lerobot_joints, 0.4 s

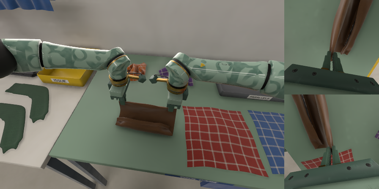R joints 90 19 -100 89 -125 93 -44, 483 -62 951, 3 -1 -100, 100 -5 3, 7. L joints 96 30 -109 93 -116 84 -54, 494 147 946, 2 0 -100, -100 5 -2, 8. Torso joints 374. Base. Head 8 48. Camera 132 11 1409, 66 9 -74, 14 -99 0
{"right_j1.pos": 90.4, "right_j2.pos": 18.8, "right_j3.pos": -100.4, "right_j4.pos": 88.8, "right_j5.pos": -124.5, "right_j6.pos": 93.5, "right_j7.pos": -43.6, "right_grip.pos": 6, "left_j1.pos": 95.8, "left_j2.pos": 30.3, "left_j3.pos": -108.8, "left_j4.pos": 92.7, "left_j5.pos": -116.2, "left_j6.pos": 84.2, "left_j7.pos": -54.4, "left_grip.pos": 7, "t1.pos": 373.6, "forward.pos": 0.0, "left.pos": 0.0, "turn_left.pos": 0.0, "pan.pos": 8.0, "tilt.pos": 48.0}

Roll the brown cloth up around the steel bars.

{"right_j1.pos": 92.0, "right_j2.pos": 21.5, "right_j3.pos": -100.7, "right_j4.pos": 101.6, "right_j5.pos": -128.6, "right_j6.pos": 94.9, "right_j7.pos": -33.7, "right_grip.pos": 5, "left_j1.pos": 97.8, "left_j2.pos": 35.3, "left_j3.pos": -109.3, "left_j4.pos": 106.4, "left_j5.pos": -121.8, "left_j6.pos": 84.1, "left_j7.pos": -44.6, "left_grip.pos": 7, "t1.pos": 373.6, "forward.pos": 0.0, "left.pos": 0.0, "turn_left.pos": 0.0, "pan.pos": 8.0, "tilt.pos": 48.0}
